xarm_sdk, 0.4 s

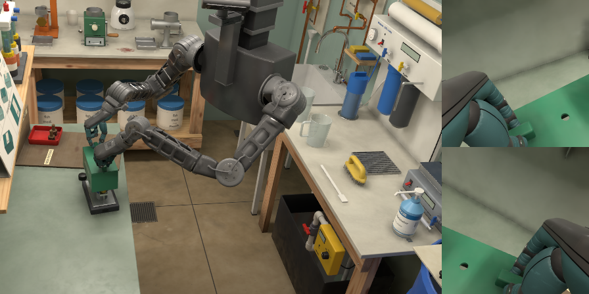R 438 -315 216, 11 22 -97, 90 -44 1, 2, tips 15 34 124, 16 59 125, 7 45 63, -10 43 56. L 494 -190 216, -10 -22 -97, -90 44 -1, 2, tips 15 -35 124, 16 -60 125, 7 -45 63, -11 -43 56. Base. Camera 1422 1078 1342, -66 -52 -54, -68 73 12
right.set_servo_cartesian([437.9, -314.8, 215.6, 179.6, -14.3, 64.2])
right.set_gripper_position(20)
right.move_thumb(14.9, 34.4, 123.7)
right.move_index(16.1, 58.7, 125.3)
right.move_middle(6.7, 44.7, 63.0)
right.move_ring(-10.0, 42.5, 55.9)
left.set_servo_cartesian([493.8, -189.5, 216.4, -179.7, -14.3, -115.9])
left.set_gripper_position(20)
left.move_thumb(15.2, -35.4, 123.9)
left.move_index(15.6, -59.7, 125.1)
left.move_middle(6.9, -45.5, 62.6)
left.move_ring(-10.7, -43.1, 55.6)
base.move(0.0, 0.0, 0.0)

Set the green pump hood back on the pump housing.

right.set_servo_cartesian([437.3, -314.9, 163.7, 179.6, -14.4, 64.2])
right.set_gripper_position(0)
right.move_thumb(19.9, 65.4, 108.8)
right.move_index(21.8, 27.9, 109.4)
right.move_middle(6.6, 44.2, 63.2)
right.move_ring(-9.9, 43.0, 55.9)
left.set_servo_cartesian([494.0, -189.8, 165.2, -179.6, -14.4, -116.0])
left.set_gripper_position(0)
left.move_thumb(18.8, -66.4, 108.4)
left.move_index(21.4, -29.4, 109.3)
left.move_middle(6.8, -44.6, 63.2)
left.move_ring(-10.8, -43.1, 55.5)
base.move(-0.1, -0.1, 0.0)
